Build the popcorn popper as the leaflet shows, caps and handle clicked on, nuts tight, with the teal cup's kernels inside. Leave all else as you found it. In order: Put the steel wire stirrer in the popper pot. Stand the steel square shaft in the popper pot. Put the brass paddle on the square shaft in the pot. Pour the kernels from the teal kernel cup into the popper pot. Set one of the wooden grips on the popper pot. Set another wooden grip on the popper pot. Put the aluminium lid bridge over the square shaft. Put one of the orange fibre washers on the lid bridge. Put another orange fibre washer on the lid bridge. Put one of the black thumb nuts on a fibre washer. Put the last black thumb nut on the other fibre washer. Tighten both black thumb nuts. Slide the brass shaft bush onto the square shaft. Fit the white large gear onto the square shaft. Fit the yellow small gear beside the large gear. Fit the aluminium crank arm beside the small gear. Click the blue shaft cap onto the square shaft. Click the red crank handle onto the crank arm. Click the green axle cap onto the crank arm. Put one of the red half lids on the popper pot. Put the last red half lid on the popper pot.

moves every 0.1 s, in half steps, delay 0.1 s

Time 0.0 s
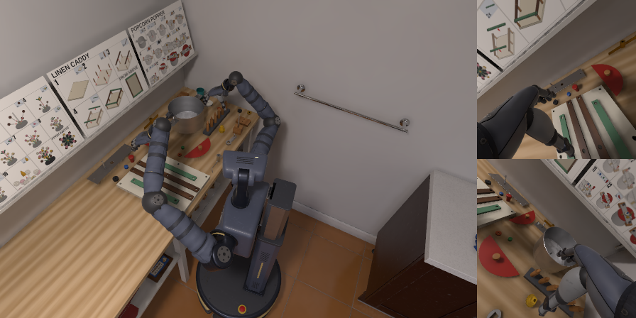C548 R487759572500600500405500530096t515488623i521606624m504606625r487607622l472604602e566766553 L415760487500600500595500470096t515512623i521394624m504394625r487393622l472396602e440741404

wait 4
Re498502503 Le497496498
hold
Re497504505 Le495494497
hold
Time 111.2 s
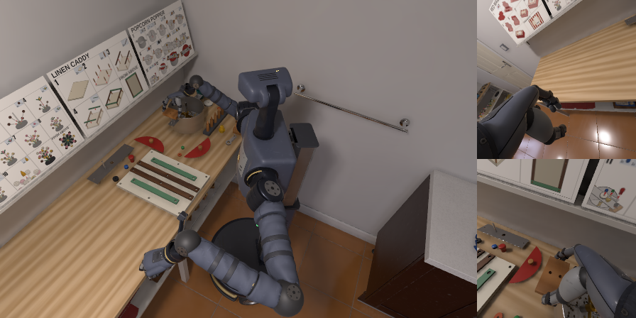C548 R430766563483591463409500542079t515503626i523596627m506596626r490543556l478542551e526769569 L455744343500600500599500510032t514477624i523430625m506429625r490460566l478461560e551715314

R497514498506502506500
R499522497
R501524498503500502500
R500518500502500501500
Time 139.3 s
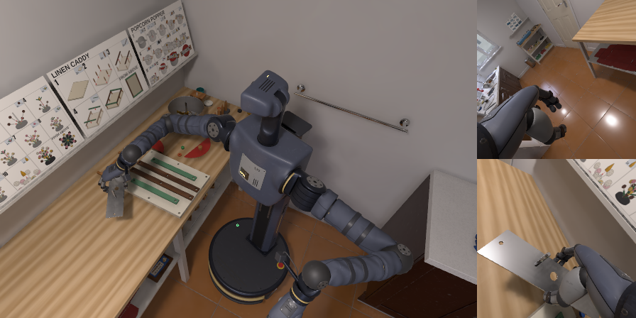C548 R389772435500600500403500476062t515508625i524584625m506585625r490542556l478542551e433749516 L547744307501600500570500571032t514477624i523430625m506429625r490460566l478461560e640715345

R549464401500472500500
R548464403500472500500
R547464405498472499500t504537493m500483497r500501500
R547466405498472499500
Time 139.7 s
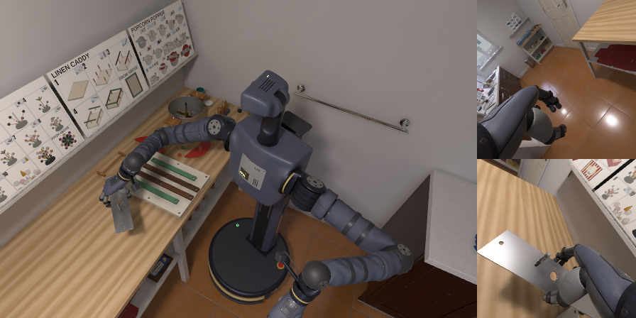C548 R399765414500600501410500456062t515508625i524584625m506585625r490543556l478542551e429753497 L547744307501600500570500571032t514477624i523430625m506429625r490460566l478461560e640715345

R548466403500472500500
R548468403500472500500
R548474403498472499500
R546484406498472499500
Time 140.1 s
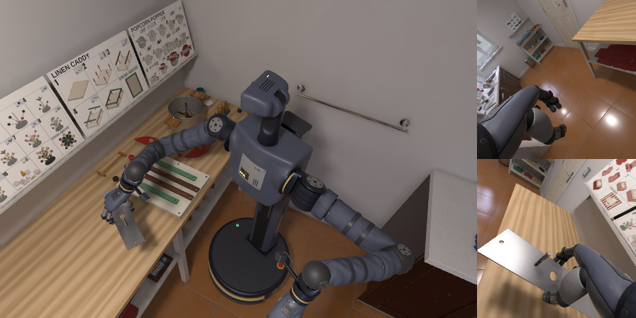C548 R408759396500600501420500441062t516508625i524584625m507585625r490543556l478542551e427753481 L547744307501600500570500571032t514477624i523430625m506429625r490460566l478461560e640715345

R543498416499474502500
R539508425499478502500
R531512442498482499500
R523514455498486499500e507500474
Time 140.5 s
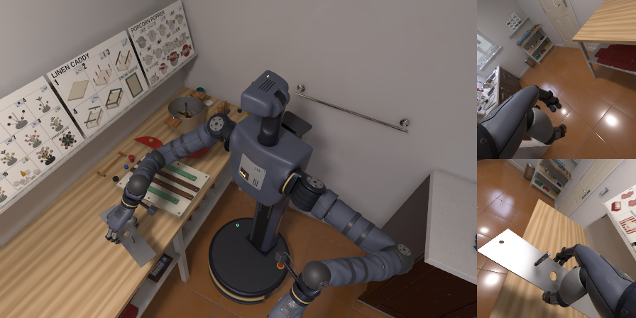C548 R417760377500600501433500426062t516508625i524584625m507585625r490543556l478542551e429753463 L547744307501600500570500571032t514477624i523430625m506429625r490460566l478461560e640715345

R515516472
R508514484498496499500
hold
hold
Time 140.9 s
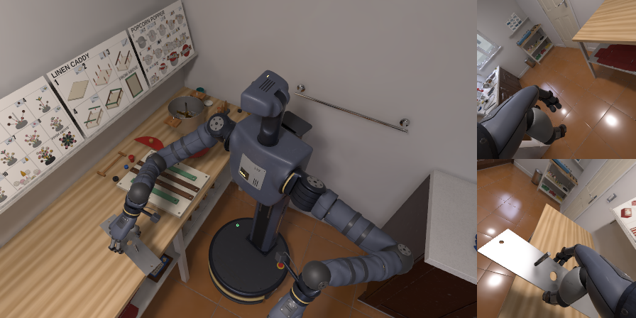C548 R420763372500600500436500423062t516508625i524584625m507585625r490543556l478542551e430754461 L547744307500600500570500571032t514477624i523430625m506429625r490460566l478461560e640715345

hold
hold
hold
hold
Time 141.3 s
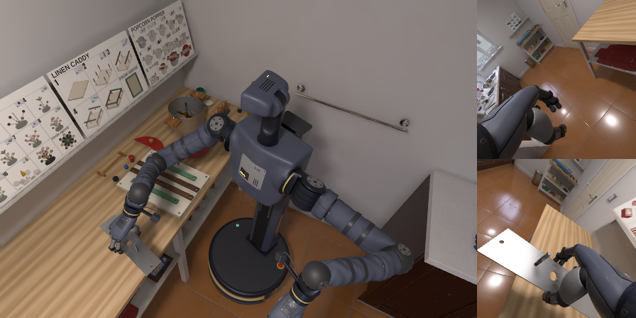C548 R420763372500600500436500423062t516508625i524584625m507585625r490543556l478542551e430754461 L547744307500600500570500571032t514477624i523430625m506429625r490460566l478461560e640715345

R501500503
hold
hold
Rt502537493
hold
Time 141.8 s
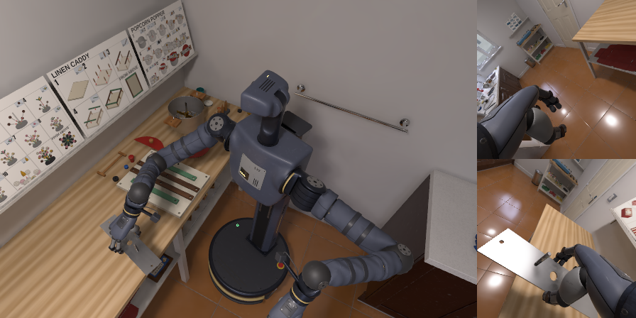C548 R420763372500600500436500423062t516508625i524584625m507585625r490543556l478542551e430754462 L547744307500600500570500571032t514477624i523430625m506429625r490460566l478461560e640715345

B500500497
B500500492
B500500485
B500500478
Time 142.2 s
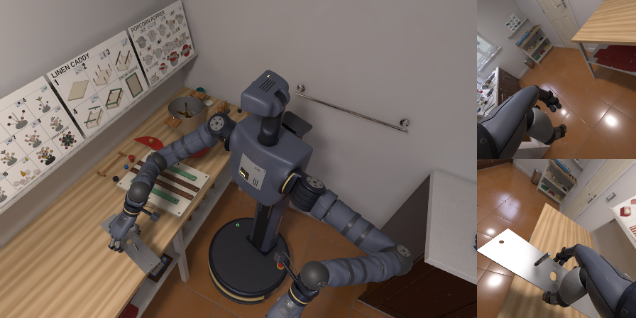C548 R418763375500600500434500425062t516508625i524584625m507585625r490543556l478542551e430754464 L544744307500600500572500570032t514477624i523430625m506429625r490460566l478461560e637715343

R499498502 B500500471
L497500501 B500500465
B500500460
R499498502 L499500502 B500500455
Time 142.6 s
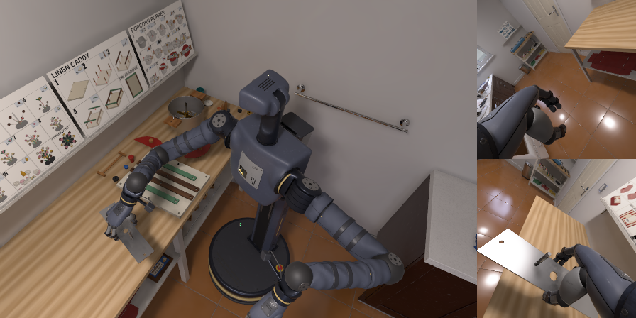C548 R411763389500600500427500432062t516508625i524584625m507585625r490543556l478542551e432754476 L529744308500600500578500562032t514477624i523430625m506429625r490460566l478461560e626715335

B500500449
R501498503 L499498502 B500500444
B500500439
B500500435
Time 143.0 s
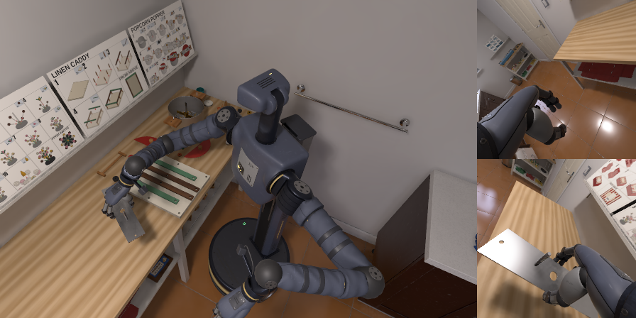C548 R403763409500600500418500442062t516508625i524584625m507585625r490543556l478542551e435754490 L509744313500600500586500551032t514477624i523430625m506429625r490460566l478461560e611715327

R499498502 B500500431
B500500427
R501498503 B500500424
B500500421
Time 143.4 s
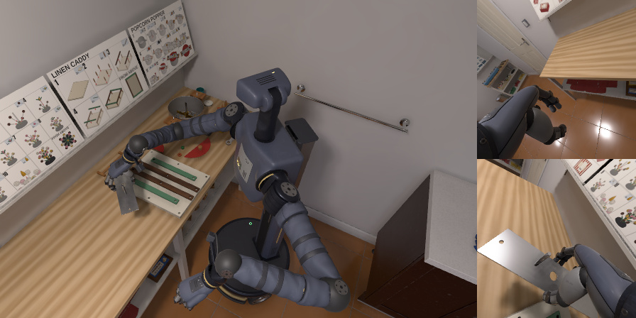C548 R397763446500600500407500464062t516508625i524584625m507585625r490543556l478542551e449754520 L477744327501600500596500529032t514477624i523430625m506429625r490460566l478461560e576715316

L501500503 B500500419
B500500416
B500500415
R502498501502500501500 B500500414
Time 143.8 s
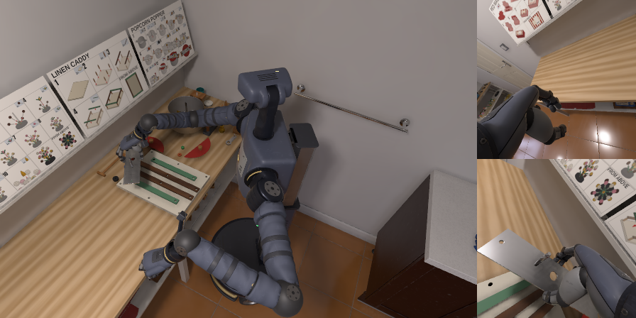C548 R400763485500600500401500488062t516508625i524584625m507585625r490543556l478542551e468754543 L448744350500600500600500504032t514477624i523430625m506429625r490460566l478461560e542715314

B500500413
B500500413
B500500413
B500500414
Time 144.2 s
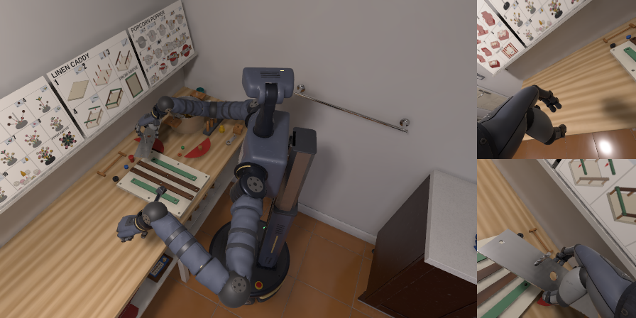C548 R413763523500600501401500513062t516508625i524584625m507585625r490543556l478542551e494754562 L425744380500600500598499479032t514477624i523430625m506429625r490460566l478461560e506715321

B500500415
B500500418
B500500420
B500500423
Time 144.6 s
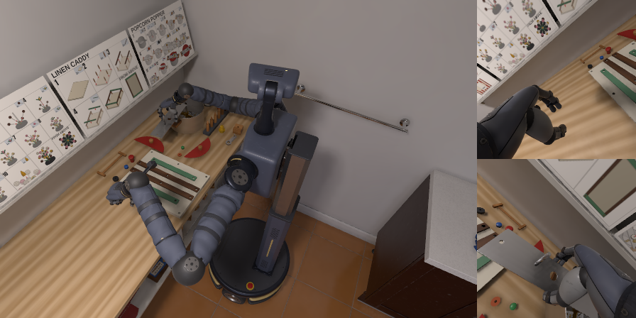C548 R434763555500600500407500537062t516508625i524584625m507585625r490543556l478542551e522754572 L411744413500600499589499455032t514477624i523430625m506429625r490460566l478461560e475715336

B500500426
B500500429
R499498497 B500500433
B500500438
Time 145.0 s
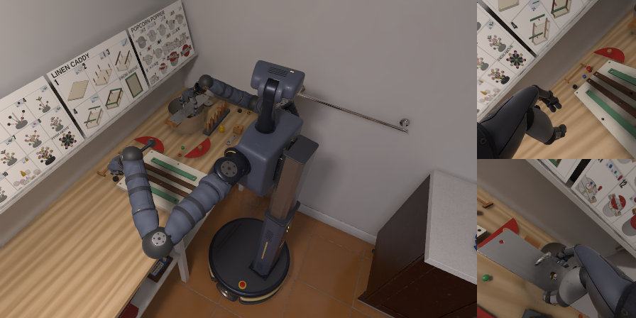C548 R458763577500600500417500556062t516508625i524584625m507585625r490543556l478542551e548754576 L405744444500600499578499437032t514477624i523430625m506429625r490460566l478461560e452715355

B500500443
B500500448
L499498497 B500500453
B500500458
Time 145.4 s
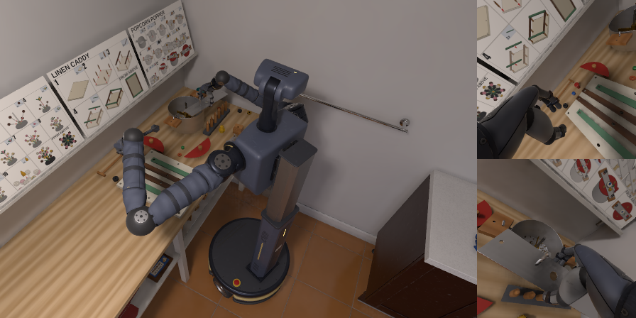C548 R477763589500600500426500567062t516508625i524584625m507585625r490543556l478542551e563754575 L406744465500600499568500427032t514477624i523430625m506429625r490460566l478461560e441715369

Rt501537492 B500500464
R498498499 L501500498 B500500470
B500500476
L499500497 B500500482
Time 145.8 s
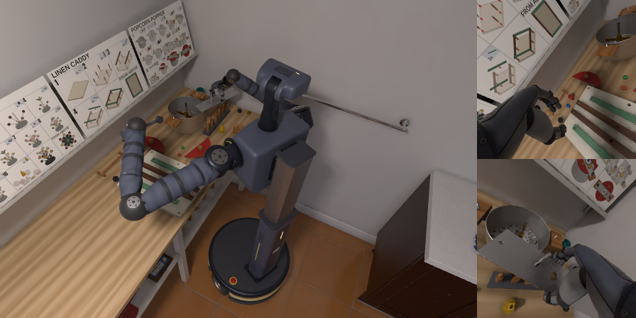C548 R492763597500600500434500575062t514508624i524584625m507585625r490543556l478542551e579754573 L408744481500600499560500420032t514477624i523430625m506429625r490460566l478461560e431715383

R499498497 L500500496 B500500489
hold
L499500497
Rt504537493
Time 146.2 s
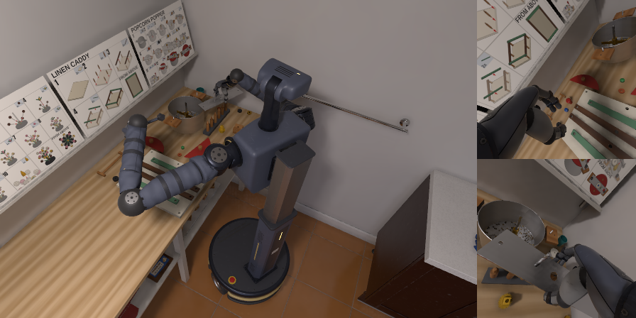C548 R495763598500600500436500576062t514508624i524584625m507585625r490543556l478542551e581754572 L408744483500600499558500419032t514477624i523430625m506429625r490460566l478461560e430715386

hold
R500498500
hold
hold
R488494497500496500500
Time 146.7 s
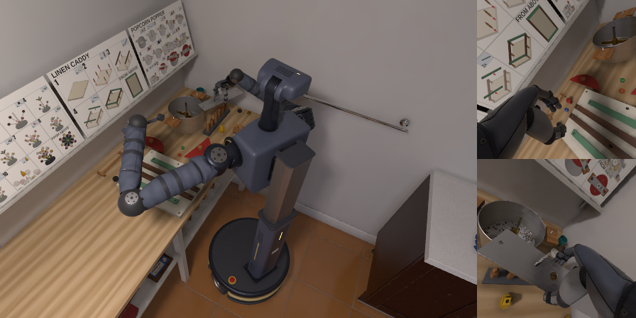C548 R495763598501600500435500576062t515508624i524584625m507585625r490543556l478542551e581754572 L408744483500600499558500419032t514477624i523430625m506429625r490460566l478461560e430715385

R473490498500494500500
R456488499500490500500
R441490497500486500500
R423492495500480500500
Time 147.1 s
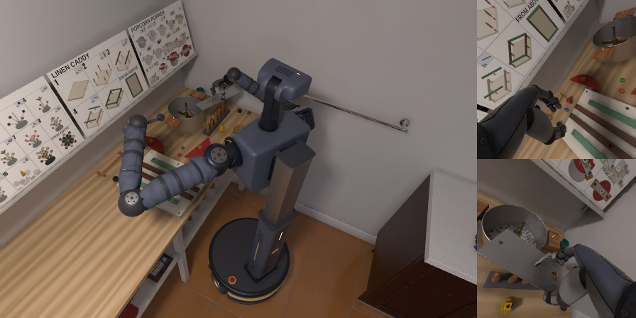C548 R488761597501600500431500572062t515508624i524584625m507585625r490543556l478542551e573752573 L408744483500600500558500419032t514477624i523430625m506429625r490460566l478461560e430715385

R410494494499478502500
R403494494501476503500
R403498494502476501500
R407504494500476500500t505537493m499483497
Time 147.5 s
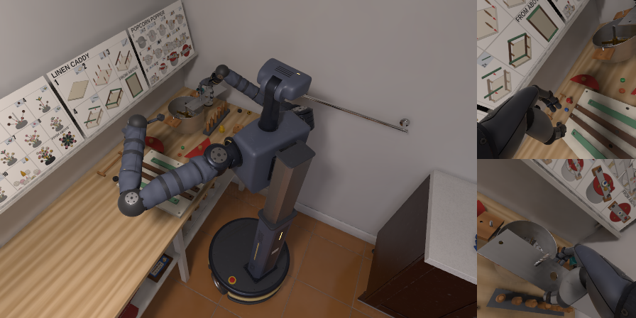C548 R468761596501600500420501560062t515508624i524584625m507585625r490543556l478542551e557746570 L408744483500600499558500419032t514477624i523430625m506429625r490460566l478461560e430715385

R412508495499478502500
R422512497501482503500
R435516495501484503500
R451520496501488503500
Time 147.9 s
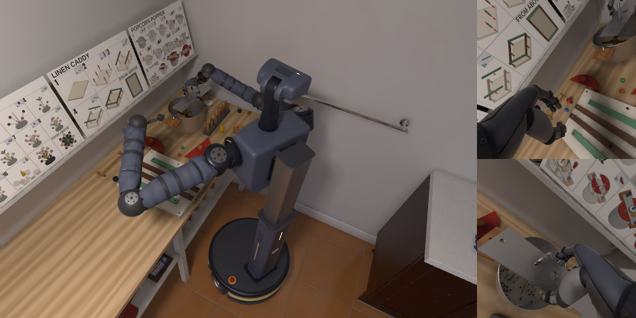C548 R450763595501600499412501547062t517507625i524584625m506584625r490543556l478542551e544740565 L408744483500600499558500419032t514477624i523430625m506429625r490460566l478461560e430715385

R466522498501492503500
R481518500502494501500t501537493
R491514499
R497506501
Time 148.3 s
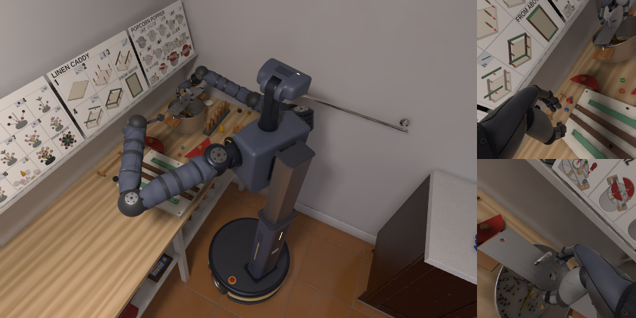C548 R444768595501600500409501542062t517507625i524584625m506584625r490543556l478542551e539739563 L408744483500600499558500419032t514477624i523430625m506429625r490460566l478461560e430715385

hold
hold
R500508500499498502500
R501518503
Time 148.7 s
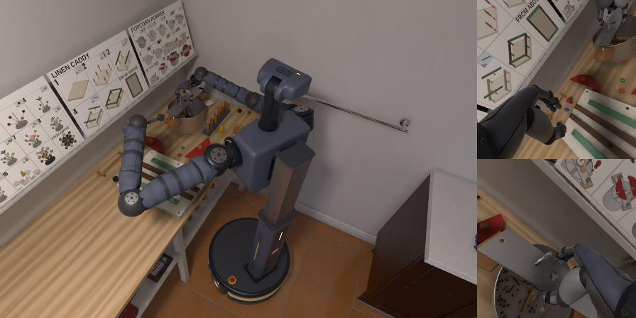C548 R443768595500600500409500541062t516507625i524584625m506584625r490543556l478542551e539740562 L408744483500600500558500419032t514477624i523430625m506429625r490460566l478461560e430715385

R501522503499498502500
R499520502
R500518500
R501510498
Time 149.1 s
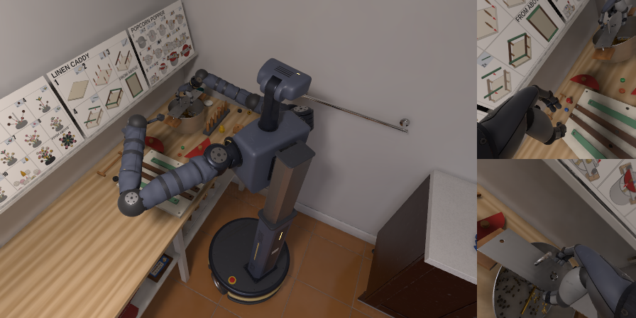C548 R443773596499600499408500540062t516507625i524584625m506584625r490543556l478542551e540742562 L408744483500600499558500419032t514477624i523430625m506429625r490460566l478461560e430715385

R501504498
hold
hold
hold
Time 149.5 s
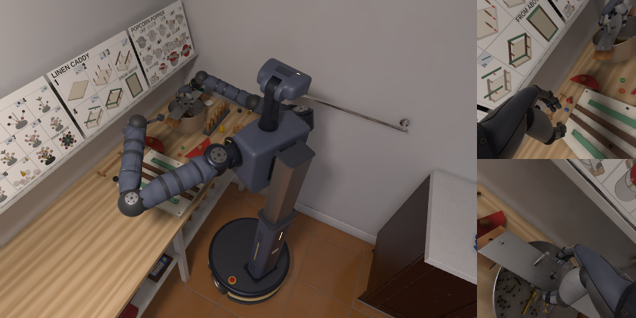C548 R443775596499600499408500540062t516507625i524584625m506584625r490543556l478542551e540743562 L408744483500600500558500419032t514477624i523430625m506429625r490460566l478461560e430715385

R500510500
R500522500t501537493
R503524499
R501518498
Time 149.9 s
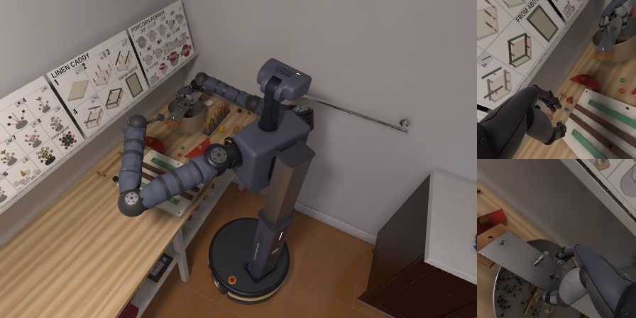C548 R443778595499600499408500540062t516507625i524584625m506584625r490543556l478542551e540744561 L408744483500600500558500419032t514477624i523430625m506429625r490460566l478461560e430715385

R500508496
R499500490
R497500482
R496500472498498499500
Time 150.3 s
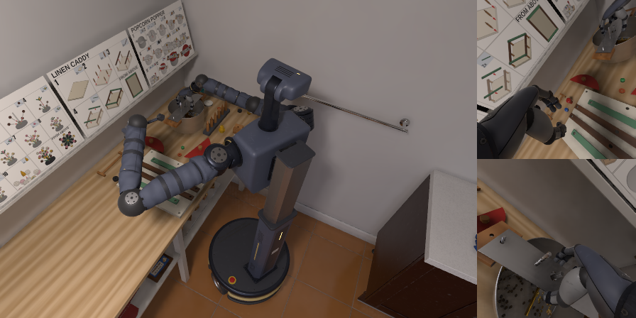C548 R443779594499600500409499541062t514508624i524584625m506585625r490543556l478542551e540745561 L408744483500600499558500419032t514477624i523430625m506429625r490460566l478461560e430715385

R497500463
R496500460
R496500465
R496500472
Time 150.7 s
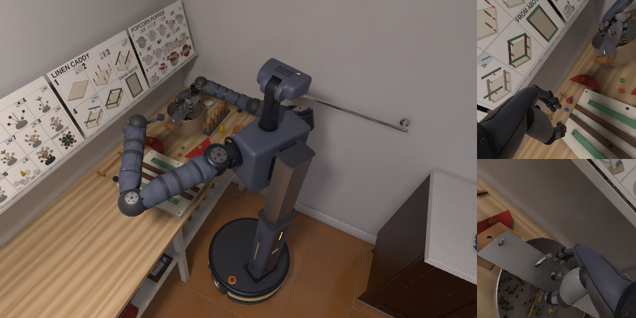C548 R442779589499600499408500540062t512508624i524584625m506585625r490543556l478542551e541747560 L408744483500600499558500419032t514477624i523430625m506429625r490460566l478461560e430715385

R495500478
R495500481t504528497i499485499m500487498
Rt501510500i500495500m500495500
Rt500499500i500501500m500501500
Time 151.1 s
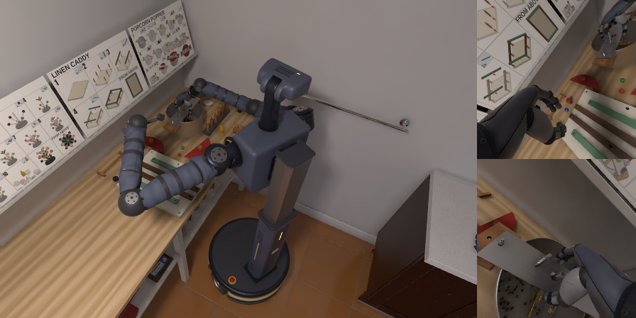C548 R442779585499600499408500540063t512507624i524584625m506585626r490543556l478542551e541748559 L408744483500600499558500419032t514477624i523430625m506429625r490460566l478461560e430715385

Rt500498500i500502500m500502500
Rt501498500i500503500m500503500
Rt501497500i500504500m500504500
Rt502491500i500510500m500510500r500498503l501498502
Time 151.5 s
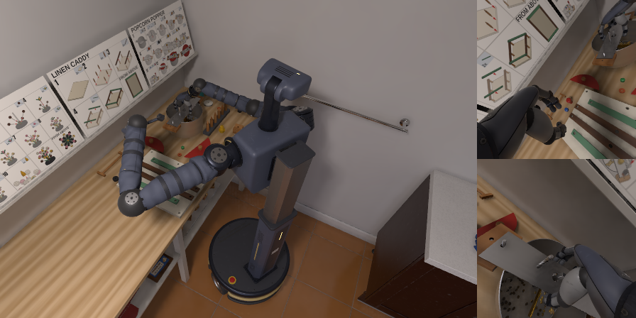C548 R441779585499600499408500540068t512504624i524587625m506588626r490543556l478542551e541748559 L408744483500600500558500419032t514477624i523430625m506429625r490460566l478461560e430715385

Rt502493500i500507500m500507500l500499503
Rr500498507l500498506
Rt501500500l500500504
Rt501501500r500500503l500500502
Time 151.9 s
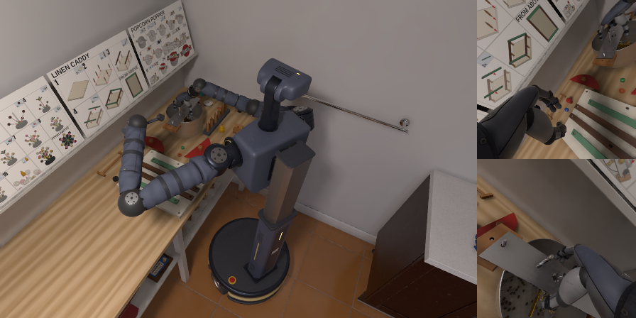C548 R442779585500600499408500540083t514497624i524595625m506596626r490541562l478540556e540748559 L408744483500600500558500419032t514477624i523430625m506429625r490460566l478461560e430715385

Rr500500502l500500502
Rr500500502
hold
Rr500500502l501500501
Li500499500
Lt501503501i500494501m500504498
Rl500499501 Lt500514502i497483502m499517487
Lt500526501i496473501m499525469
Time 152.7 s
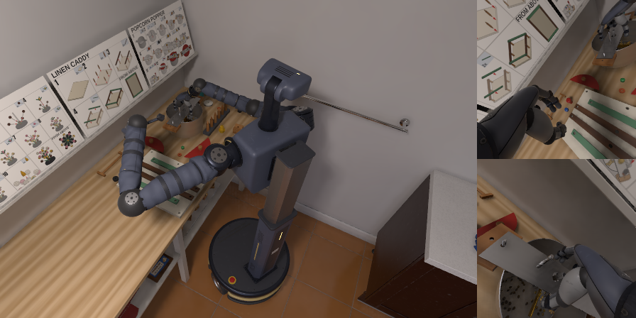C548 R442779585500600499408500540082t515498624i524595625m506596626r490540566l479540559e541748559 L408744483500600500558500419034t515478624i523428626m506430625r490460566l478461560e430715385

Lt500529498i495473497m500521461
Lt500521497i494483496m501509470
Lm501501482
Lm500500492
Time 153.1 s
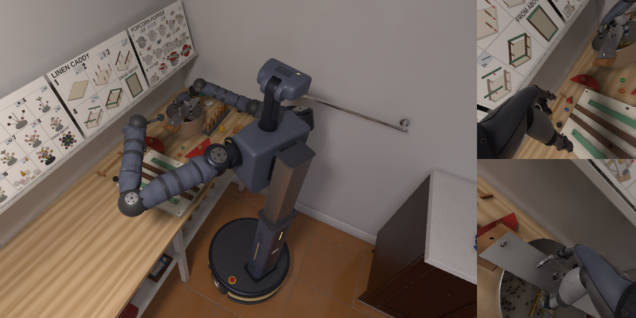C548 R442779585500600499408500540082t515498624i524595625m506596626r490540566l479539560e541748559 L408744483500600500558500419069t515511623i516397625m506457581r490460566l478461560e430715385

Lm500500496
R503498499 L502498501t501492501i500504501m500500498
R503486499 L509494512500502500500t501484501i500511501
R506470501500502500500e504484512 L519490526500506500500t500485498i500512501
